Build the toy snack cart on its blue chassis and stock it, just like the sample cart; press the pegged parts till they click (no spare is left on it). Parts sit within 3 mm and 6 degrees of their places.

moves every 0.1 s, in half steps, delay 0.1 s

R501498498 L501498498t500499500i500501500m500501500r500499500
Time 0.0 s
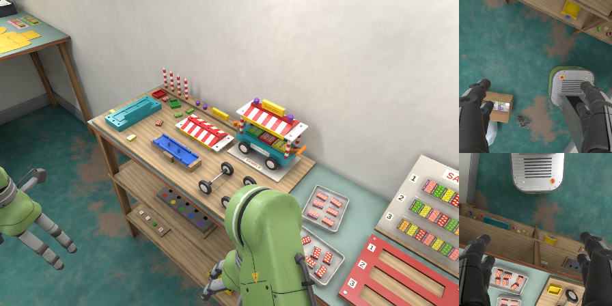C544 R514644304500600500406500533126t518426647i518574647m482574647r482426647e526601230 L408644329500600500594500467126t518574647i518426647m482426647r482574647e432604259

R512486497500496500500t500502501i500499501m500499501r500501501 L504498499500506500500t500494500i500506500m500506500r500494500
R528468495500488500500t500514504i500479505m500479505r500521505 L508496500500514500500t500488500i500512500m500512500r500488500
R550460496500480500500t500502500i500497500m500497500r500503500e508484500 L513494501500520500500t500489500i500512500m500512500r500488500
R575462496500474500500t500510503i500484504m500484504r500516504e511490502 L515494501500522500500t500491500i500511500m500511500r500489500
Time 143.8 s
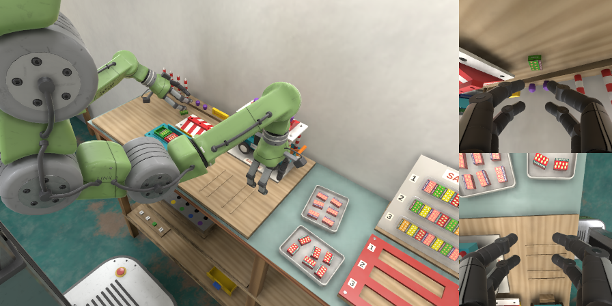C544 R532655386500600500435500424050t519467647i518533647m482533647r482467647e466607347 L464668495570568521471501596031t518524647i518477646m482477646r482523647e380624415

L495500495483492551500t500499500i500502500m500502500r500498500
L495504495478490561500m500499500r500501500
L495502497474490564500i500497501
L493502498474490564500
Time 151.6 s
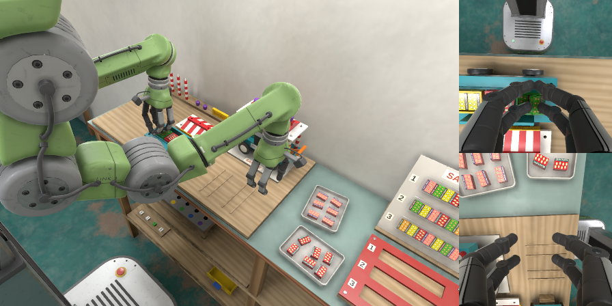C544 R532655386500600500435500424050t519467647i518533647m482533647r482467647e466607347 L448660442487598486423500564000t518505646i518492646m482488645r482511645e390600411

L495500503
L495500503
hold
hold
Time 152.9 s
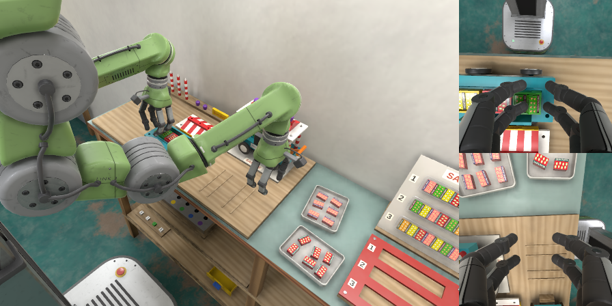C544 R532655386500600500435500424050t519467647i518533647m482533647r482467647e466607347 L447660443488598485423500564026t518521646i518479647m482481646r482520647e389600411

hold
L500500498t500499500
L499490496498500500500
L499480494496502501500
L499482496m500501500
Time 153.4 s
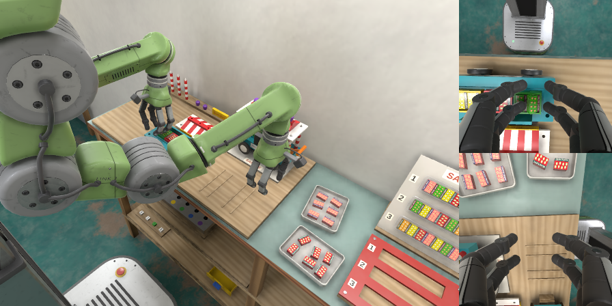C544 R532655386500600500435500424050t519467647i518533647m482533647r482467647e466607347 L447658442488598485423500564024t518520646i518480647m482477647r482520647e389599411

hold
Lm500503499
Lt500498500i500503500m500505499r500497500
Lt500496500i500505500m500507499r500495500
Lt500496500r500495500
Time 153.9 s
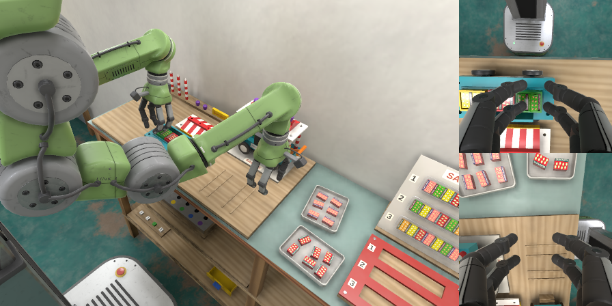C544 R532655386500600500435500424050t519467647i518533647m482533647r482467647e466607347 L447657442487598484424501565023t518520646i518480647m482480647r482520647e390598411

Lt500496500i500505500m500505500r500495500
Lt500496500i500505500m500504500r500495500
Lt500496500i500505500m500504500r500495500
Lt500496500i500505500m500505500r500495500
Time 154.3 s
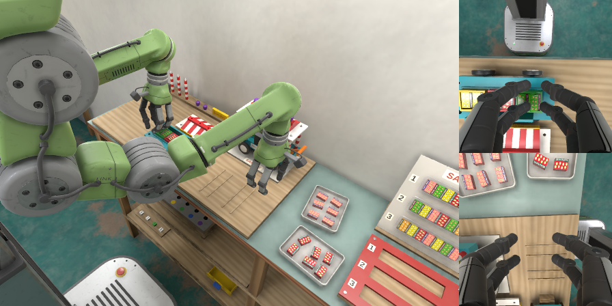C544 R532655386500600500435500424050t519467647i518533647m482533647r482467647e466607347 L447657442487598484424501565012t518515646i518486647m482486647r482514647e390598411

Lt500496500i500505500m500505500r500495500
Lt500496500i500505500m500505500r500495500
Lt500496500i500505500m500505500r500495500
Lt500496500i500504500m500505500r500496500
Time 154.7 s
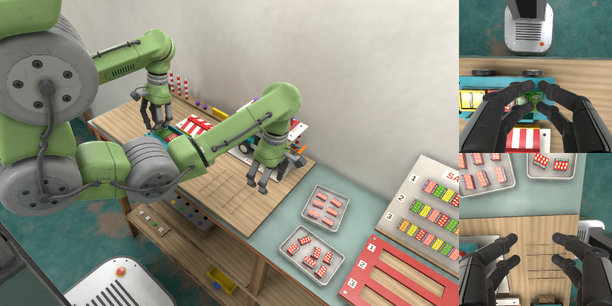C544 R532655386500600500435500424050t519467647i518533647m482533647r482467647e466607347 L447657442487598484424501565003t518510646i518491647m482491647r482509647e390598411

L500506498i500501499m500501499r500499499
L500512498t500495498i500508496m500508496r500491496
L498516499t500495497i500509496m500509496r500490495
L498516499t500497498i500507498m500505499r500492497
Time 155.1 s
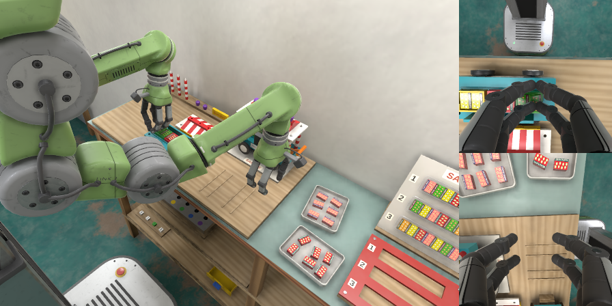C544 R532655386500600500435500424050t519467647i518533647m482533647r482467647e466607347 L447658442487598484424501565000t518507647i518494647m482495646r482507647e390599411

L498506499t500497499
L498498499t500497499i500505498m500500501r500491497
L498496499t500501500i500500499m500495501r500497498
Lt500509500i500490500m500486502r500507499
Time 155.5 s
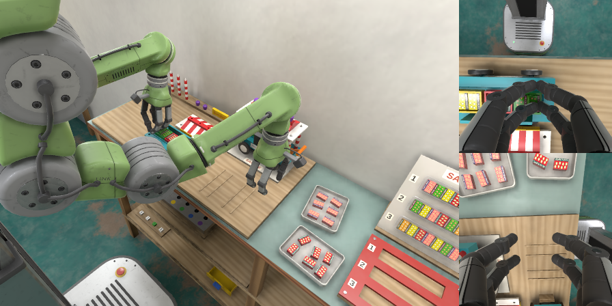C544 R532655386500600500435500424050t519467647i518533647m482533647r482467647e466607347 L447659442488598484424501565000t518507647i518495647m482498645r482509648e390599411

Lt500514500i500484500m500481501r500514499
Lt500513500i500485500m500480502
Li500490500m500480503
Lm500481504
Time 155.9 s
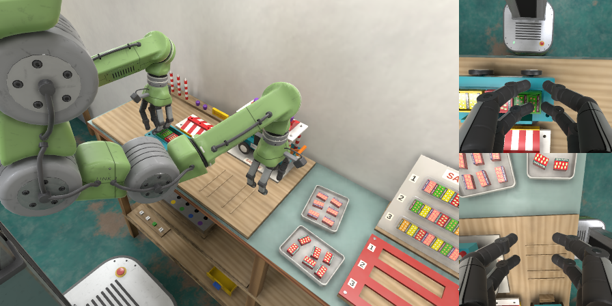C544 R532655386500600500435500424050t519467647i518533647m482533647r482467647e466607347 L447658442487598484424501565021t518520647i518482646m482489643r482519647e390599411

Lm500482504
Lm500484504
Lm500500501r500499500
Lm500507499
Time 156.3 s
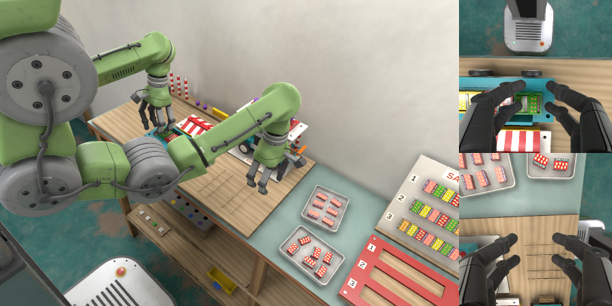C544 R532655386500600500435500424050t519467647i518533647m482533647r482467647e466607347 L447659442487598484424501565028t518522647i518478646m482470647r482523647e390599411

hold
L498498499
L500498498m500503500
L506496492
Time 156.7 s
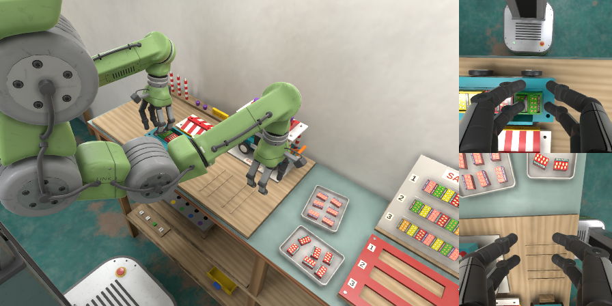C544 R532655386500600500435500424050t519467647i518533647m482533647r482467647e466607347 L447659442487598484424501565028t518522647i518478646m482476647r482522647e390599411

L512492489m500501500
L515494486
L513498487
L508502492
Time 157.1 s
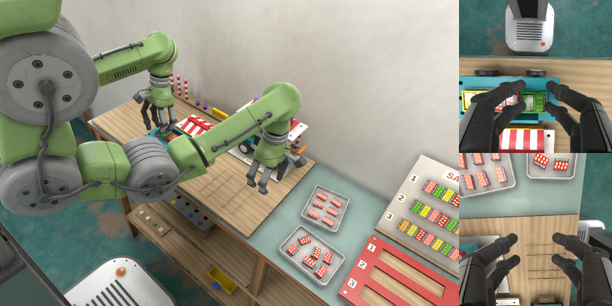C544 R532655386500600500435500424050t519467647i518533647m482533647r482467647e466607347 L450658440487598484424501565028t518522647i518478646m482478647r482522647e391598411

L503506495
L501504496
L503498495
L505496495
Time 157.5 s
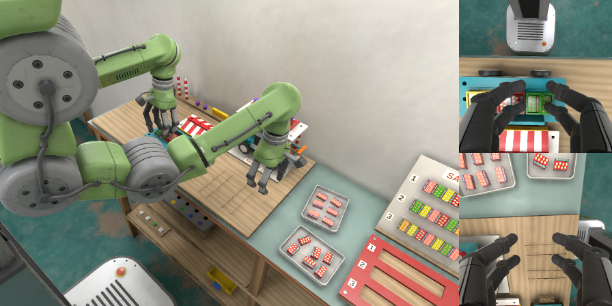C544 R532655386500600500435500424050t519467647i518533647m482533647r482467647e466607347 L451658439487598484424501565028t518522647i518478646m482478646r482522647e392598411

L505496495
L503496495
L502496493r500500499
L502498493r500499499
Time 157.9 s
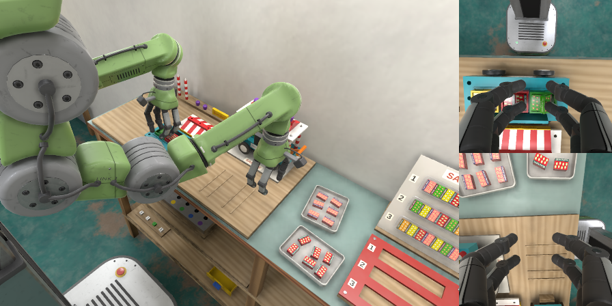C544 R532655386500600500435500424050t519467647i518533647m482533647r482467647e466607347 L452658438487598484424501565028t518522647i518478646m482478646r482523647e392598411

L505498495
L505498495r500497499
L504500493r500496499
L504500493r500495499
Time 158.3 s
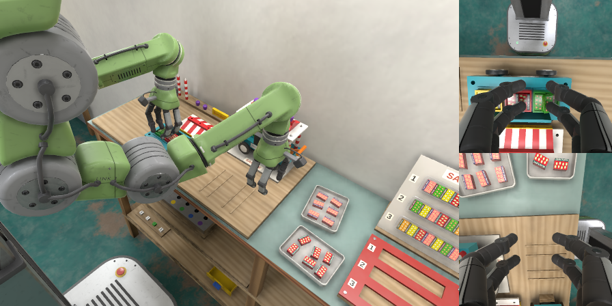C544 R532655386500600500435500424050t519467647i518533647m482533647r482467647e466607347 L454657437487598484424500565028t518522647i518478646m482478646r482525647e393597411

L504502493
L503500495
Lr500500501
L498494499
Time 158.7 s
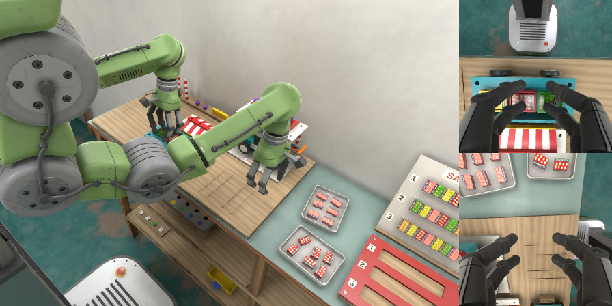C544 R532655386500600500435500424050t519467647i518533647m482533647r482467647e466607347 L455657435487598484424500565028t518522647i518478646m482478646r482520645e394597411

L496488501r500501501
L491490506r500501501
L484494510r500501500
L479498513r500501500
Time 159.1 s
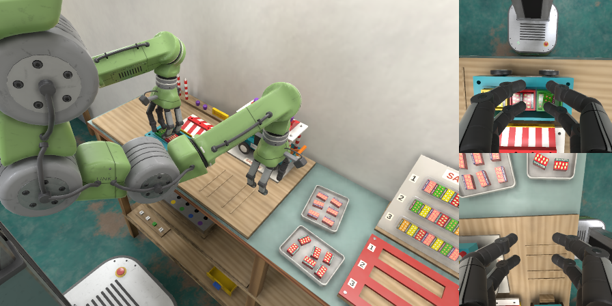C544 R532655386500600500435500424050t519467647i518533647m482533647r482467647e466607347 L454656436487598484424501565028t518522647i518478646m482478646r482521647e394596411

L479500513
L486500510
hold
hold
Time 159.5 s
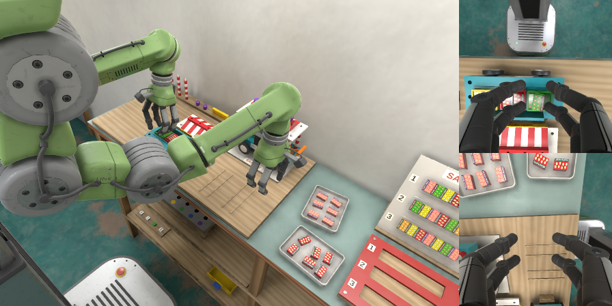C544 R532655386500600500435500424050t519467647i518533647m482533647r482467647e466607347 L451656439487598484424501565028t518522647i518478646m482478646r482522647e392597411

hold
L494506501500510502500
L491512504500520500500
L493512504500514500500
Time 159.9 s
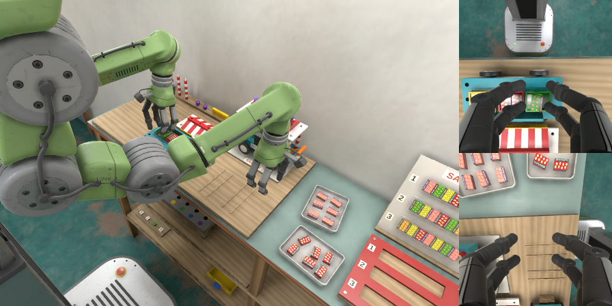C544 R532655386500600500435500424050t519467647i518533647m482533647r482467647e466607347 L450656439486598484426500567028t518522647i518478646m482478646r482522647e392597411

L496510501
L498508500
hold
L498500499
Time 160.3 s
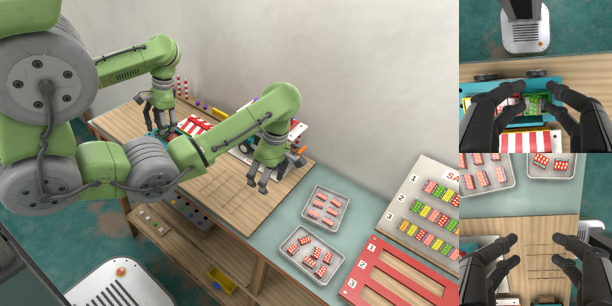C544 R532655386500600500435500424050t519467647i518533647m482533647r482467647e466607347 L450659440485598485430500571028t518522647i518478646m482478646r482522647e392599411

L498500499t500497500i500503500m500502500r500497500
Lt500495500i500505500m500505500r500495500
Lt500495500
Lt500495500i500505500m500505500r500495500
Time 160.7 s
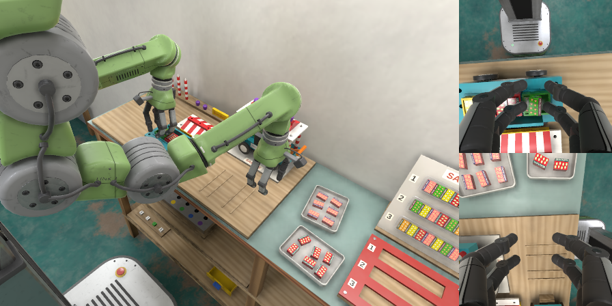C544 R532655386500600500435500424050t519467647i518533647m482533647r482467647e466607347 L450659440485598485430500571024t518520647i518480646m482480646r482520647e392599411

Lt500495500i500505500m500505500r500495500
Lt500495500i500505500m500502500r500498500
Lt500495500i500505500m500499500r500500499
Lt500495500i500505500r500500499
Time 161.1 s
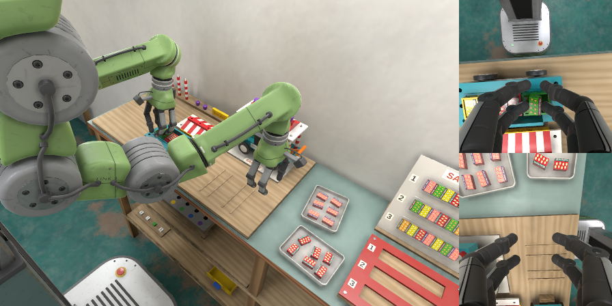C544 R532655386500600500435500424050t519467647i518533647m482533647r482467647e466607347 L450659440485598485430500571010t518513647i518486647m482483647r482517647e392599411

Lt500495500i500505500
Lt500495500i500505500m500501500
Lt500495500i500505500m500501500
Lt500499500i500501500m500502500
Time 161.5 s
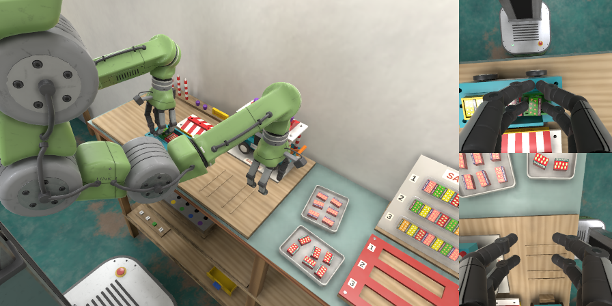C544 R532655386500600500435500424050t519467647i518533647m482533647r482467647e466607347 L450659440485598485430500571000t518507647i518492647m482482647r482517646e392599411

Lt500497498i500505497m500507497r500494498
Lt500495497i500509495m500511496r500490497
hold
Lt500499499i500503499m500504499r500496499
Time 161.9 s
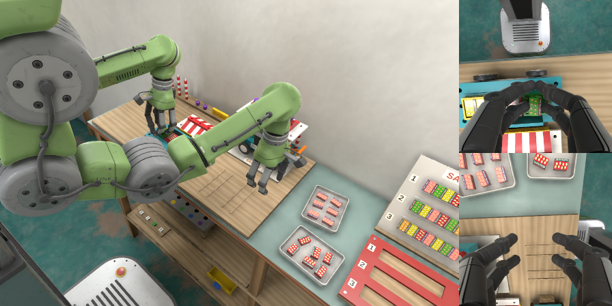C544 R532655386500600500435500424050t519467647i518533647m482533647r482467647e466607347 L450659440485598485430500571000t518506646i518493646m482484646r482516646e392599411

hold
hold
L498496499t500498499
L498492500
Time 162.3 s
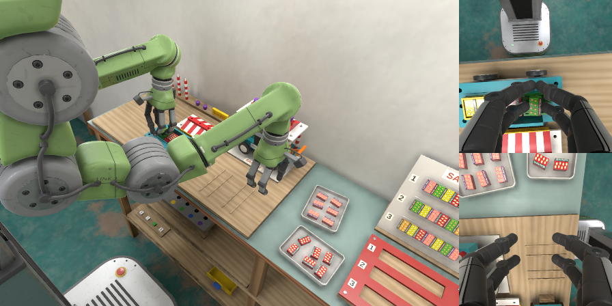C544 R532655386500600500435500424050t519467647i518533647m482533647r482467647e466607347 L450659440485598485430500571000t518507646i518493646m482484646r482516646e392599411

L494494501506494507500
L489496505511488514500
L489500505513486513500
L491500504511488510500
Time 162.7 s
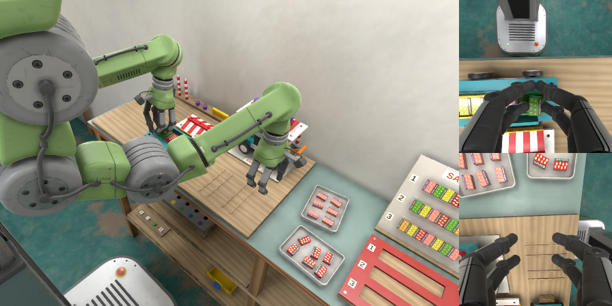C544 R532655386500600500435500424050t519467647i518533647m482533647r482467647e466607347 L448658441480597490426492567000t518507646i518493646m482484646r482516646e393597411

L492500502506494507500
hold
hold
hold
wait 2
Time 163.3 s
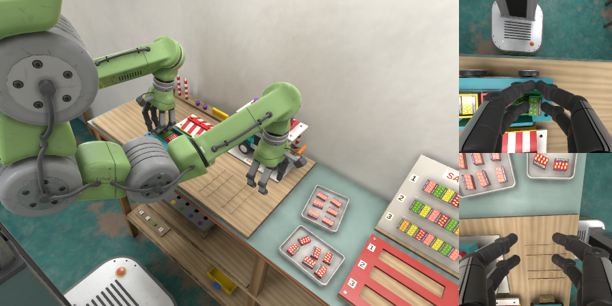C544 R532655386500600500435500424050t519467647i518533647m482533647r482467647e466607347 L448658441476597492424487564000t518507646i518493646m482484646r482516646e393597411

hold
L498500499
hold
hold
hold
hold
L498500500
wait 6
L496500501494500493500
L496500501490500486500
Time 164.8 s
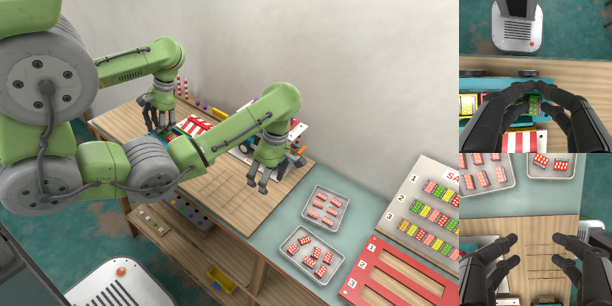C544 R532655386500600500435500424050t519467647i518533647m482533647r482467647e466607347 L448658441476597492424487564000t518507646i518493646m482484646r482516646e393597411

L496500501490500484500
L497500503491500488500
hold
hold
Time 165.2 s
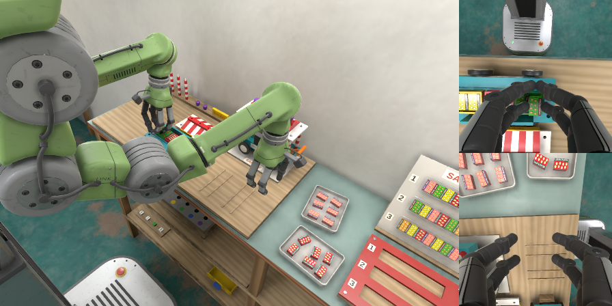C544 R532655386500600500435500424050t519467647i518533647m482533647r482467647e466607347 L447659442486598485423499564000t518507646i518493646m482484646r482516646e390598411

hold
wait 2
L498498499
hold
hold
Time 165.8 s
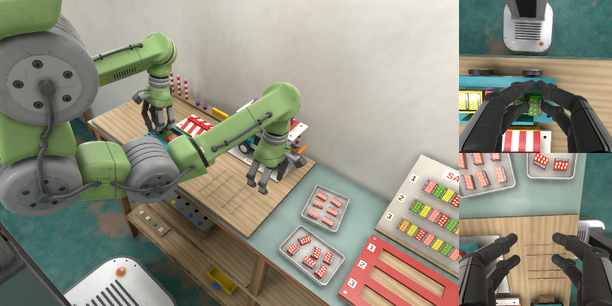C544 R532655386500600500435500424050t519467647i518533647m482533647r482467647e466607347 L448659442486598485423499564000t518507646i518493646m482484646r482516646e390598411

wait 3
L500500498
hold
L498500499
L498502499
L498506499
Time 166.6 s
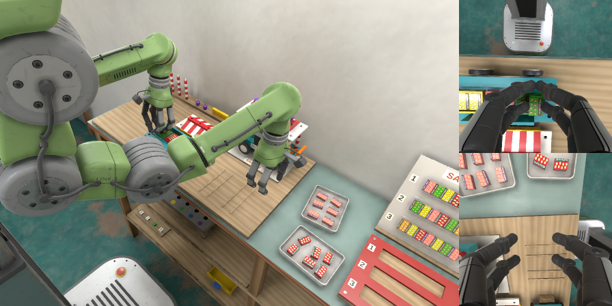C544 R532655386500600500435500424050t519467647i518533647m482533647r482467647e466607347 L448659442486598485423499564000t518507646i518493646m482484646r482516646e390598411

hold
hold
hold
hold
hold
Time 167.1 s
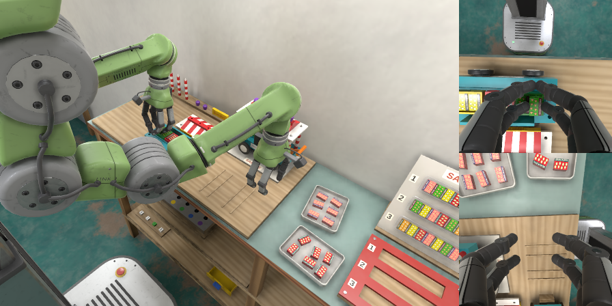C544 R532655386500600500435500424050t519467647i518533647m482533647r482467647e466607347 L448659442487598485423500564000t518507646i518493646m482484646r482517647e390599411

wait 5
Lt500503500i500498500m500501500r500498499
Lt500510500i500491500m500498500r500501499
Lt500513501i500487501m500496501r500503500
Lm500496501r500503500
Lm500495501
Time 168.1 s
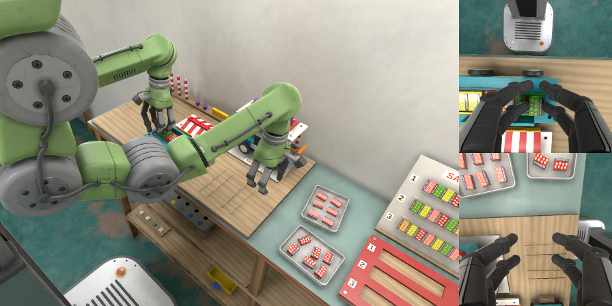C544 R532655386500600500435500424050t519467647i518533647m482533647r482467647e466607347 L448660442487598485423499564012t518515646i518487646m482484646r482518646e390599411

Li500497500m500495501
Lm500494501
hold
Lm500495502
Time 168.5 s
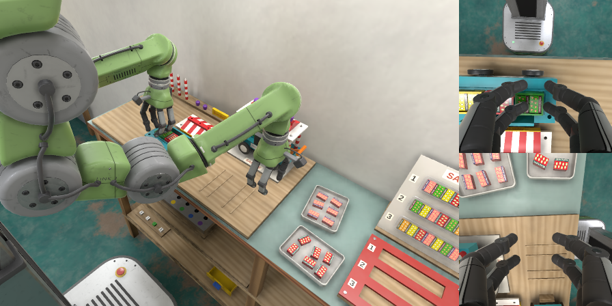C544 R532655386500600500435500424050t519467647i518533647m482533647r482467647e466607347 L448660442487598485423499564024t518520647i518480647m482481646r482520646e390599411

hold
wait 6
Lm500496502
R491498498500506500500t500505500i500496500m500495500r500504500 L498494500
R470494497502522501500t500510500i500491500m500490500r500510500 L500472508501506498500
